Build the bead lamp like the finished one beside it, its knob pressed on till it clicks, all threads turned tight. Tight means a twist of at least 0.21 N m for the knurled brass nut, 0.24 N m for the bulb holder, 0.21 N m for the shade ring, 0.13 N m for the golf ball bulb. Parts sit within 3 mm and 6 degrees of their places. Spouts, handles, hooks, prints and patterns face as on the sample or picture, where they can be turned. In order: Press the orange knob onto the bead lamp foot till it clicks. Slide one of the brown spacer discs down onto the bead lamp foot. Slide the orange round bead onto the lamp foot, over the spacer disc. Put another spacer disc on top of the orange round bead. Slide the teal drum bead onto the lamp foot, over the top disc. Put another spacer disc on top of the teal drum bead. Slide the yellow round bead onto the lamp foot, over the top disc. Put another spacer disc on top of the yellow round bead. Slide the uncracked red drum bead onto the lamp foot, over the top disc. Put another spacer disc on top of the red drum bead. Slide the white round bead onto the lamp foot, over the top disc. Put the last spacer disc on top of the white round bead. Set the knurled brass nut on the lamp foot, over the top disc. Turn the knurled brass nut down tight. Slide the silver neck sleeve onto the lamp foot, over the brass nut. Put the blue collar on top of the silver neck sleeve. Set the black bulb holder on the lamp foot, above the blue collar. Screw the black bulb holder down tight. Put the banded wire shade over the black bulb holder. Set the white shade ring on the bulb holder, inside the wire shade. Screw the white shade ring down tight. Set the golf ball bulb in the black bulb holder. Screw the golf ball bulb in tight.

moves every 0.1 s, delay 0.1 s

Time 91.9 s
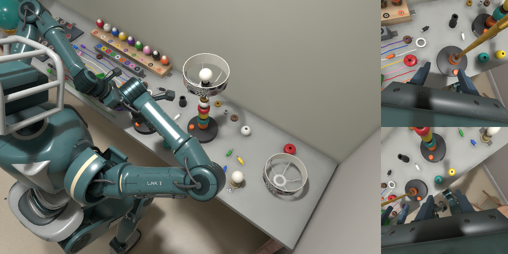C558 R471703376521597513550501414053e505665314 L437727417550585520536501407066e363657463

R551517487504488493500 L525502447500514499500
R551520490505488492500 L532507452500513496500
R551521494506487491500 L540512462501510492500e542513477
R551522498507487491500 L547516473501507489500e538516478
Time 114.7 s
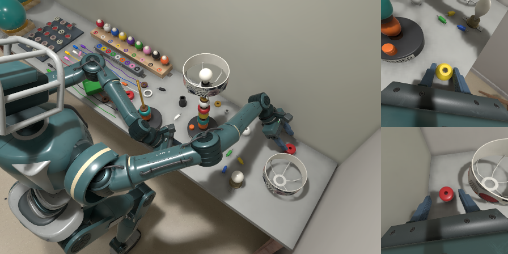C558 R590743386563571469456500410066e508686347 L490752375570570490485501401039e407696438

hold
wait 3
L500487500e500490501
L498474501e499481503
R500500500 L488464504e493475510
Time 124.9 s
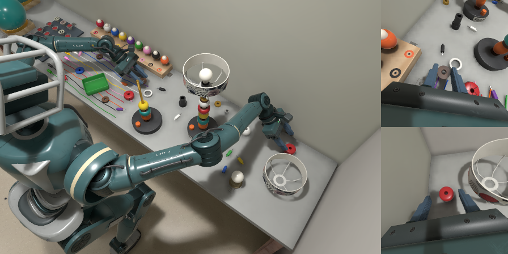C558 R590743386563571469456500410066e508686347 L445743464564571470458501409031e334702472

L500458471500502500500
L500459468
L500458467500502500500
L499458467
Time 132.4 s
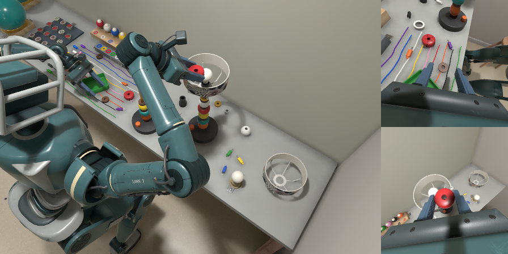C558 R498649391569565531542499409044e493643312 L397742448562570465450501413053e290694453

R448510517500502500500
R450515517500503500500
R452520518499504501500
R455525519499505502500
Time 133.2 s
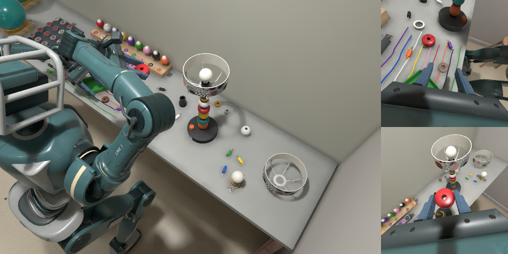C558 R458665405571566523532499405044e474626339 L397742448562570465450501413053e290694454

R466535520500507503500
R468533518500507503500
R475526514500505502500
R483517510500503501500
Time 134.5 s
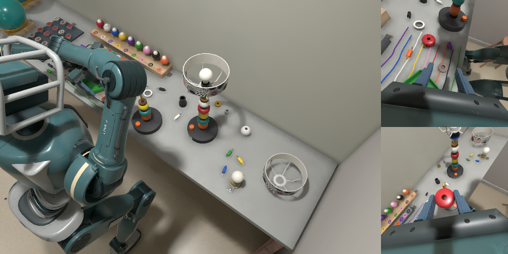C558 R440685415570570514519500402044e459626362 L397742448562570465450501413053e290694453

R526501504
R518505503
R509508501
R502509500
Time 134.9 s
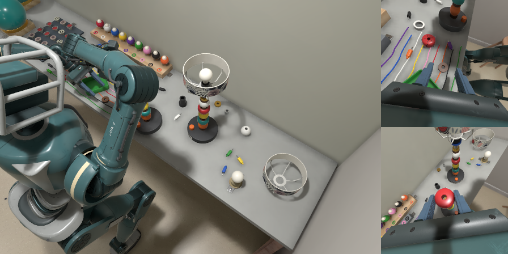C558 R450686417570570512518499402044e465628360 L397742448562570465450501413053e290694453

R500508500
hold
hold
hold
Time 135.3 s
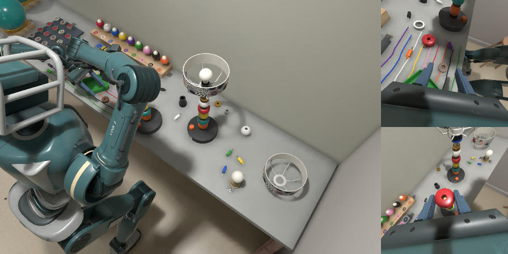C558 R451689417570570512518499402044e466629361 L397742448562570465450501413053e290694453

R500512500 L505508497
R500526500e499504509 L511516494
R500541501 L513520493
R500548500 L511520494
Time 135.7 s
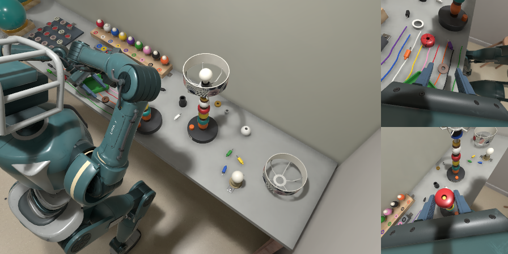C558 R451694417570570512518499402044e466630363 L399745447562570465450500414053e292695455

R500547500 L507519496
R500538500 L504515498500500500472
R500527500 L502508499
R500518500500500500516 L501503499
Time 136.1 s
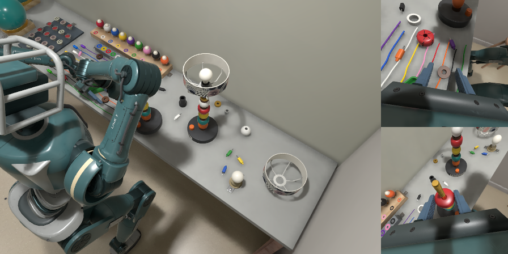C558 R450711417570571512518499402044e465635371 L403752445562570465450501414053e296697458

R500509500
L500500500
hold
hold
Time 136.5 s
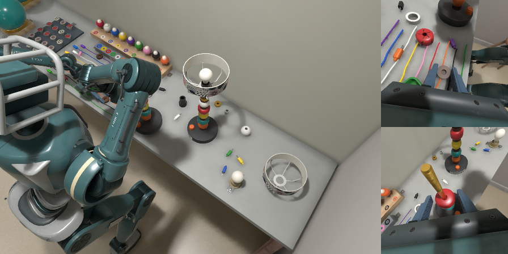C558 R450717417570571512518499402060e465637374 L403753445562570465450501414032e296698458

hold
R490496498 L500489500
R479491496501500500500 L501477499
R469484490501500502500 L507465496
R469480482500501504500 L515459492
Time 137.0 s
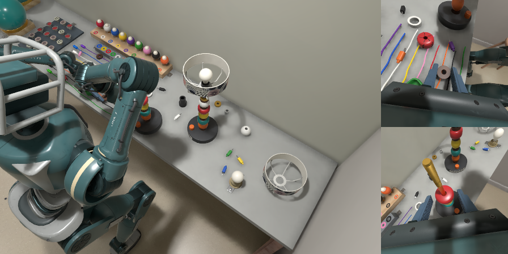C558 R446716416570571513518500402060e462636374 L403749445562570465450501414032e295696458

R487478471499503509500 L522456486e519488514
R510479462498505513500 L526458483e525489516
R527481458498505515500 L529458482e531488518
R533484460498505514500 L530459482500499500500e533487517
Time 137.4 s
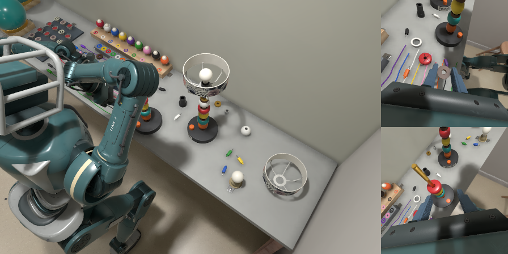C558 R441707405562578510514501401060e467632365 L411731440561571465450501414032e302692463

R536488463498504513500 L529459483e536482515
R539490465498503512500e546523436 L529459482
R543493467499500509500e540528436 L529458482
R544496471500498507500e534532440 L529458483
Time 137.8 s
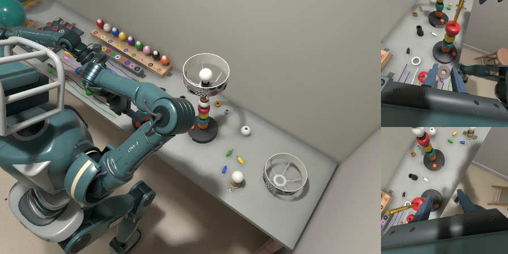C558 R456701389546589505509501400060e488638340 L423714432561571465450500413032e317685469

R547502475499496504500e528539444 L529460483
R550506479499494501500e521541449 L529460483
R552510483500491498500e515543453 L527461483
R552512486500489496500 L524464484e533480497
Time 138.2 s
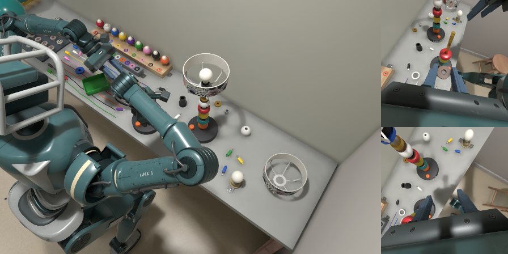C558 R476701379540591507514501401060e500654316 L436697425561571465450500413032e333674471

R552516491501488494500 L519472488
R552519495502487492500 L514481492
R552521498503485490500 L507490496
R551521501504484489500 L502497499
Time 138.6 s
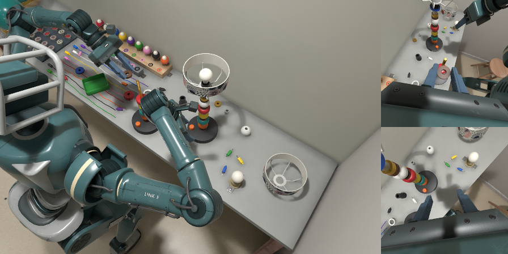C558 R497707375545588515530501405060e503672299 L444685420561571465450500413032e345667470

R550522504504484489500
R549523506505485489500
R550524508506485490500
R549524511506485490500
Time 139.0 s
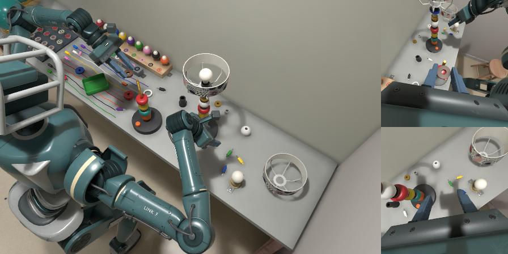C558 R518716376552580531551500414060e499688286 L445684419562571465450501413032e345667470

R548524516506486491500
R545524520505488492500
R540524528504491495500
R534522536503495497500
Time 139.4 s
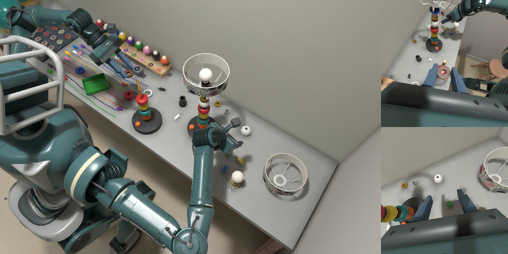C558 R537726382553571547567499426060e496692282 L445684419562571465450501413032e345667470

R525521542501499499500
R516520542500501500500
R508519530500501500500
R503519515500501500500
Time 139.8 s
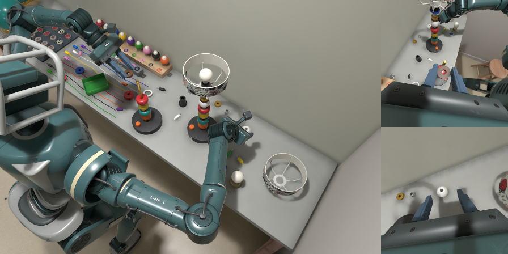C558 R547735398552570550570500428060e504686296 L445684420562571465451501413032e345667470

R500513505
hold
hold
hold
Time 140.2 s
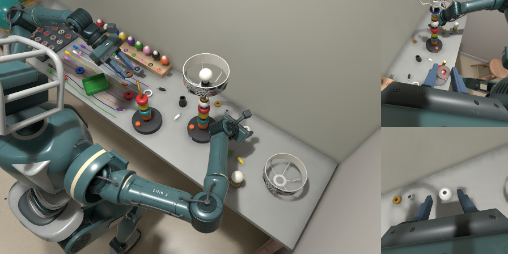C558 R548740401552570549569500428060e506685301 L445684419562571465450501413032e345667470

L508501496
L515501492
L519502489
L517502490
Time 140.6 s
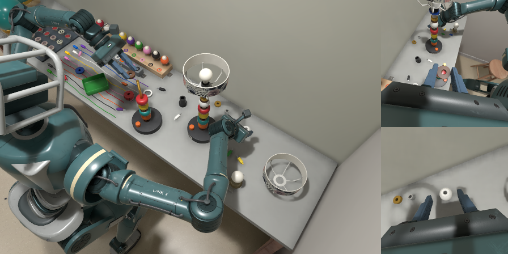C558 R548740401552570550569500428060e506685301 L448684418562571465450500413032e349666469

L510505494
L504507498
L500508500
L500508500
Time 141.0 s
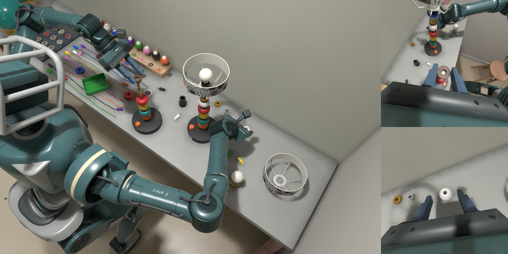C558 R548740401552570550569500428060e506685301 L452686415562571465450501413032e354666468

hold
hold
hold
hold
R504508504 L500510501
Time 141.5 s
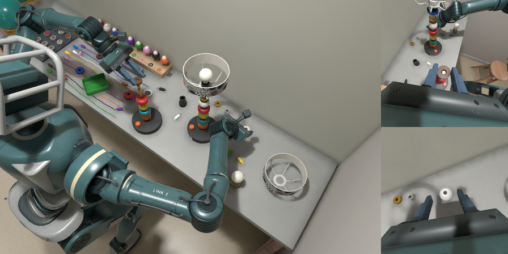C558 R548740401552570550569500428060e506685301 L452688415562571465450500413032e353667469

R509516508 L500522500
R511521509 L500534501
R509520508 L499539500
R506518505 L499535500e498512503
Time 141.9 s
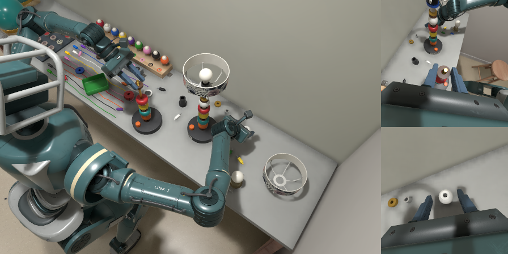C558 R550746404551570550569500428060e508686305 L452696415562571465450501413032e353670470

R503515503500500500472 L500528500
R502509501 L500520500
L500515500500500500516
L500508500
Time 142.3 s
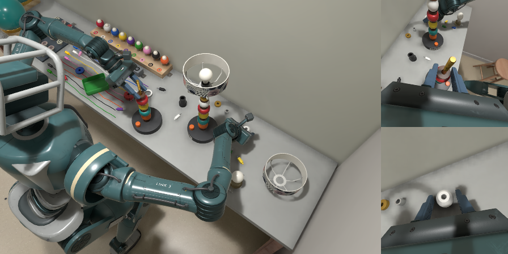C558 R552752406551570550569500428049e509687309 L452708415562571465450501413032e352675471

hold
hold
hold
hold
R500487500 L490496505
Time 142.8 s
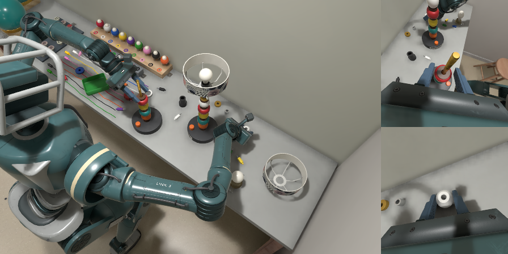C558 R552752406551570550569500428038e509687309 L452711415562571465450501413048e352676471

R497475499500499500500 L480491512500499500500
R485465494500494500500 L468487520500498500500
R472464487501488500500 L462487525500497500506
R463463482501484500500 L460494533500493500500
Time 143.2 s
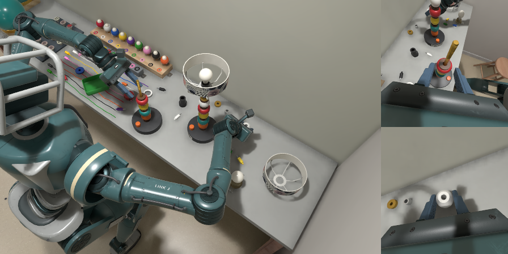C558 R550743405550570551571500430038e507686305 L445707420562570466452501412048e343676472

R458466481501482499500 L463502539500487501500e447505493
R456469481501481499500 L469511541500483501500e452505490
R454470481501481500500 L473514541500481500500
R452469483501481500500 L475516541500481500500
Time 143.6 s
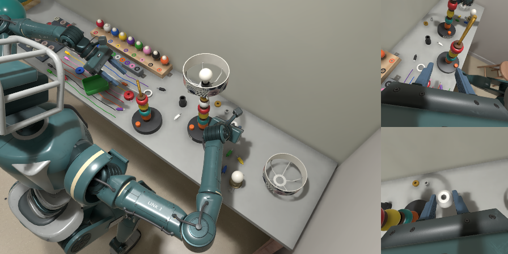C558 R534729396538568563586499449038e500690287 L429707435567571477467500406054e321679470

R451469485501480500500 L475515541500481500500
R451471487500480500500 L475516540500481501500
R450471491500480501500 L475516540500481501500
R448472496499480501500 L475516541500481500500
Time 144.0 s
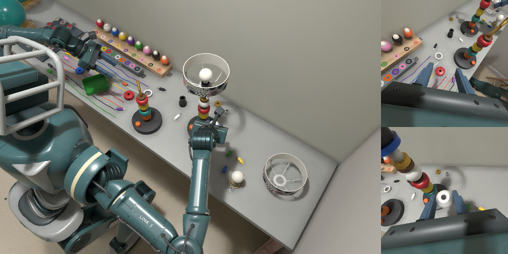C558 R514716389520567571596498474038e492695277 L419714452571570496494500400054e305684464

R447472500499480500500 L474516541501481500500
R446474507498481500500 L473516541501481500500
R446476512497482501500 L473515541500480501500
R448477518497482501500 L473515541500480501500
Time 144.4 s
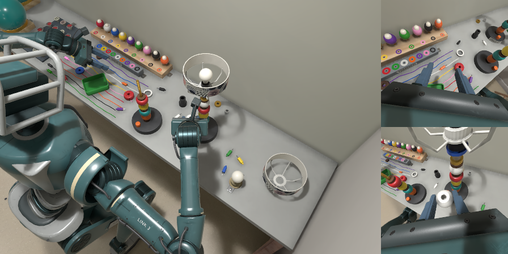C558 R493705388501569572600498501038e493694278 L408721469569570515521501402054e294688457

R450477521497483500500e519467531 L473516540500481500500
R451477523498483500500e517462536 L473516540500481500500
R454476524499483500500 L473516540500481500500
R458475526500483501500 L472515540501481500500
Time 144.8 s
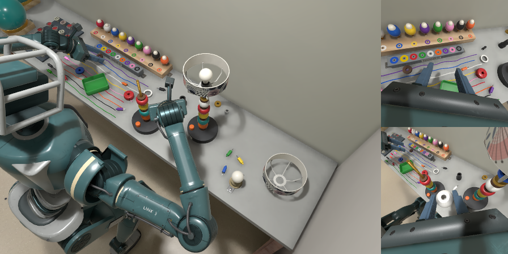C558 R471695396484572567597498525038e501681291 L396727486562571534548500412054e288690452

R463473526501484501500 L472516540501481500500
R473478521502487501500 L473517538500481500500
R483484516502491501500 L476519534500483500500
R492491508502496501500 L484520522500489501500
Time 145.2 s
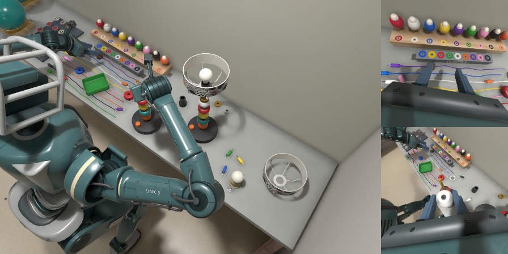C558 R455686406468572561589499546038e504668307 L385734503551570550570500428054e286691450

L492519510500495500500
L498512503
hold
hold
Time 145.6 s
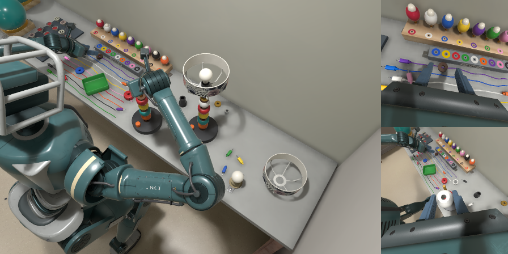C558 R453683408465571562587499550038e505666309 L380741509545570555577500436054e286692450

hold
hold
R495500510
R490501519
R487502524 L500501500
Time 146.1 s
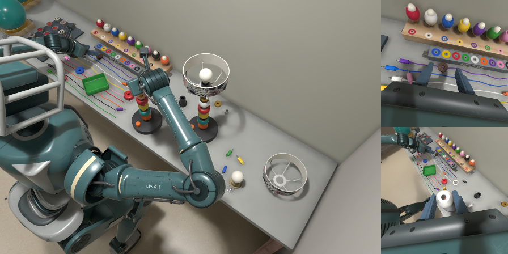C558 R452683411465571561587499550038e505665311 L380741509545570555577500436054e286692450

R488502522e498485522
R492505514
R497508507
R500510502
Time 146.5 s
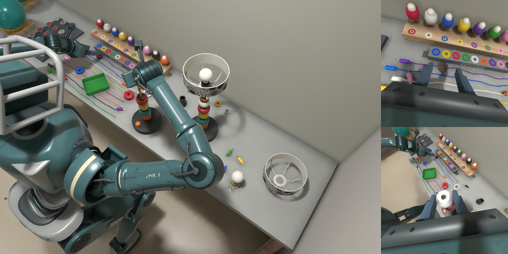C558 R448685418465571561587500550038e504660319 L380742509545570555577500436054e286692450

R500509500
hold
R500502500
hold
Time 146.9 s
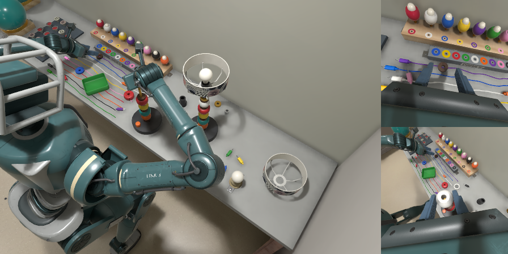C558 R448688418465571561587500550038e505661320 L380742509545570555577500436054e286692450

hold
R500509500 L504508505
R500519500 L508516509
R500530500 L510521511
R500535500 L509521510e513501513
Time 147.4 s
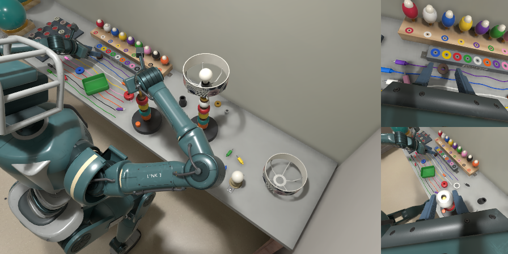C558 R447693418465571561587500550038e505663320 L383746512545571554577500436054e288692452

R500532500 L507519507
R500525500 L504514504500500500472
R500518500 L501509501
R500514500500500500516e500501500
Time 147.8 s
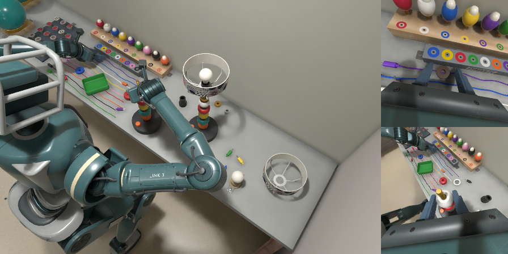C558 R447705418464570562587500550038e507667320 L385753514545571554577500436054e293693456

hold
R500502500
hold
L500500500
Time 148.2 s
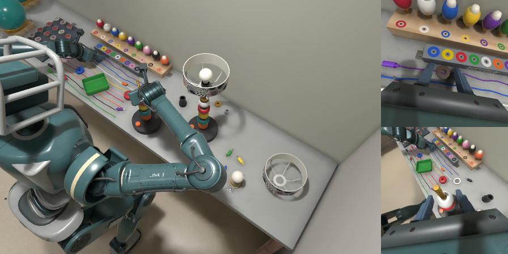C558 R447708418464570562586500550054e507667320 L385753514545571554577500436045e293693456

hold
hold
hold
R505496490 L500488500
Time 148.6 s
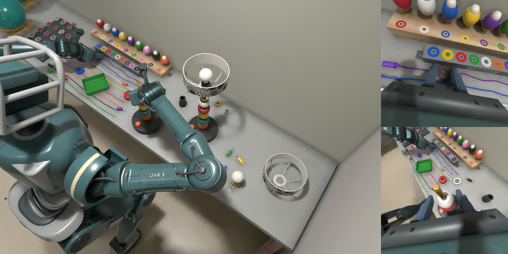C558 R447708418464570562586500550054e507667320 L385753514545571554577500436031e293693456

R512491480 L502475497
R520487468 L510464485501504500500
R525488461500500500497 L518464472501509501500
R531493458501501501500 L524466462500512501500
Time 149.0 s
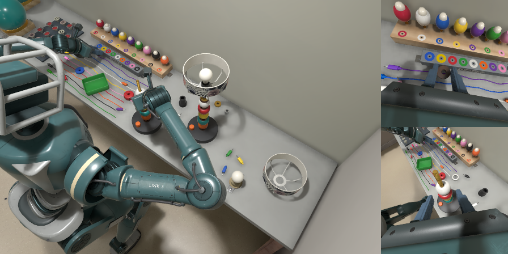C558 R454704409465570562587499550054e507672310 L388743510547570553574500433031e292692455

R534501459502502501500 L528469457500514500500
R538508461502503501500 L529471455500515500500
R540512463502503501500 L529472454499514500500e510491507
R543515467502503502500 L529473454499514500500e514490510
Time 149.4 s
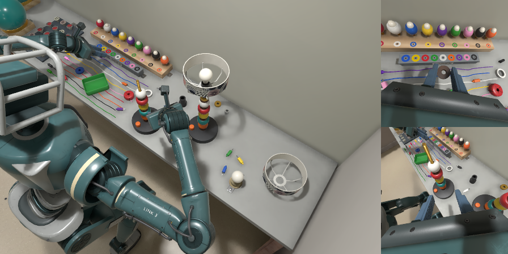C558 R466704394467569565588499547051e500687287 L397731495555571544562501421031e293690456

R545517472503502502500 L529473454500514500500e515488511
R547519481502501501500 L528473455500515500500
R549520491502500501500 L528472455500514500500
R550521501 L529472455499514500500
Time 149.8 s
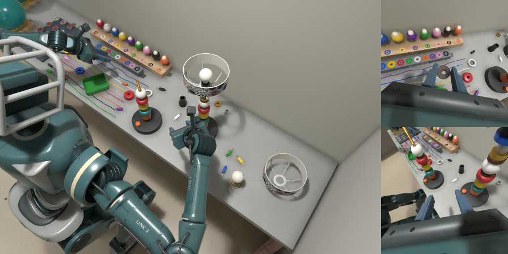C558 R485711383467565568590499544051e490697274 L409719475563571532544501410031e299685461

R550521509501499500500 L529473455499514500500
R547521517501498500500 L528473455500515499500
R545520523501497500500 L527472454500515499500e533480510
R543520528501496500500 L527472454499514500500e536476508
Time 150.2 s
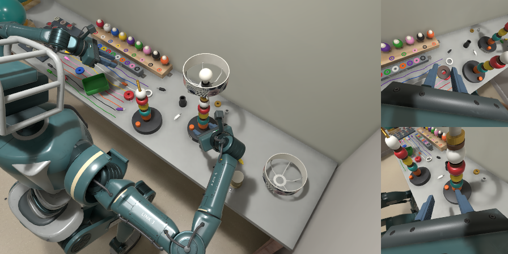C558 R508721387464564568588500547051e495693279 L422706454569571517523501403031e312679466

R541519532500496499500e526478546 L528472454499514500500e538475506
R538519535e523480550 L527473455500514500500
R536517539500498499500 L526472455500514499500
R531518543499500499500 L526473456500514499500
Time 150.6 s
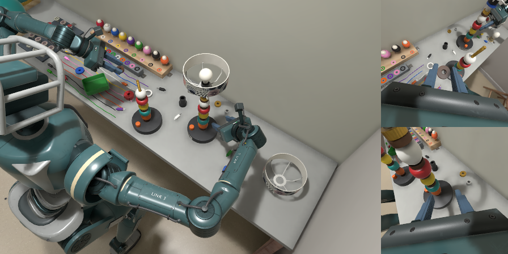C558 R525729401460564566586500551051e505685298 L434695435570571502503501400031e328669469

R524517547498502498500 L525475459499513500500
R511514551497505498500 L519480467499511500500
R499511552496508498500 L512486478500507499500
R487508550495511497500 L506493489500504499500
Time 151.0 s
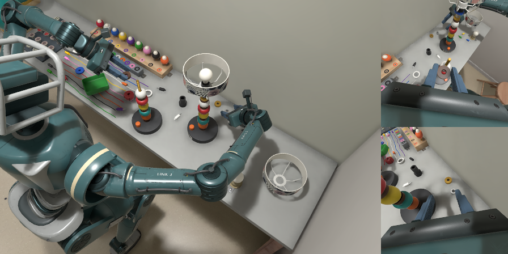C558 R532736420463566565588501548051e510684321 L443685419570571490485500401031e344662468

R481508543495512497500e498486525
R484511528497508498500
R492515513498504499500
R498512503
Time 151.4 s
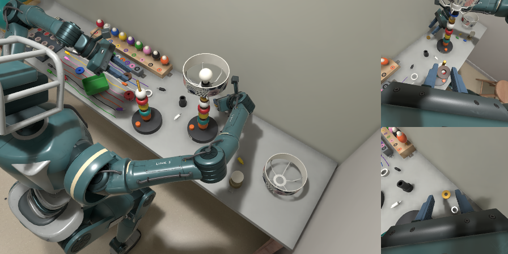C558 R526740435474571565593500537051e510680332 L444684417570571488483500401031e346661467

R499505501
hold
L500500500
L502500500
